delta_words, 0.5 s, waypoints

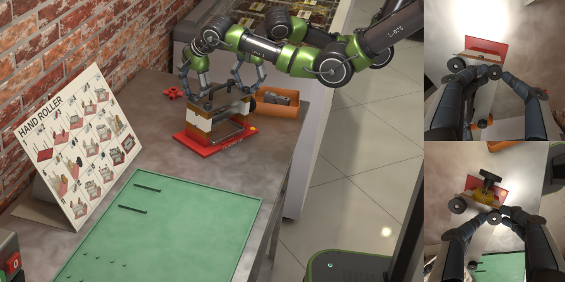R 174 849 1661, 0 100 0, 94 0 -33, 22, tips 0 -21 146, 12 17 147, -12 19 147. L 6 849 1588, 0 100 0, -77 1 63, 22, tips 0 21 146, 12 -18 147, -12 -17 147. Base. Camera 1859, 4 54 84, 100 -7 0

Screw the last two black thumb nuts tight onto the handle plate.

R left 1 near 3 ccw 3 close 20t500523489i500485493m500483493 L left 2 near 2 ccw 2 close 18t500481492i500512496m500513496
